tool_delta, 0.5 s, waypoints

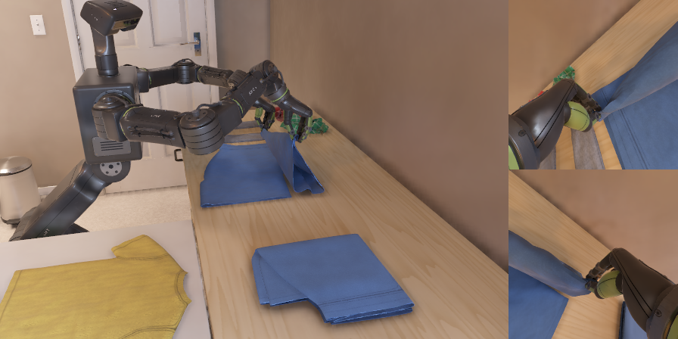R 122 452 1242, 0 100 0, 98 0 20, 0, tips 16 36 125, 21 51 126, 7 50 126, -12 47 122, -28 49 109. L 36 569 1662, -1 100 1, -98 -1 -21, 0, tips 15 -36 123, 22 -48 125, 5 -46 125, -12 -47 122, -28 -49 109. Base. Camera 1423, -1 41 91, 100 2 0

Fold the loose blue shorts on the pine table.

R500499500500500500500t505538480i498477489m498488494r500500500l500500500 L500501500t504470486i496520490m500509494r500500500l500499500 B388500501
